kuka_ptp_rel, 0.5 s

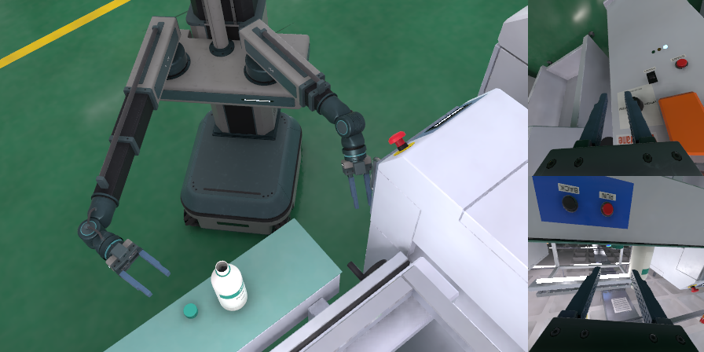R joints 0 158 160 -87 61 88, 885 36 961, 48 87 5, -87 49 0, 54. L joints 45 15 8 21 -52 -33, 500 526 773, 63 23 -74, -34 94 1, 30. Torso joints 460. Camera 1350 492 2229, -53 -16 -84, -15 98 -9

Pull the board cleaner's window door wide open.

R: PTP_REL {A1 0.00, A2 0.0, A3 0.0, A4 0.14, A5 0.00, A6 -0.06}
L: PTP_REL {A1 -0.06, A2 0.1, A3 0.1, A4 0.01, A5 0.12, A6 0.03}
SET_torso({t1 50.1})
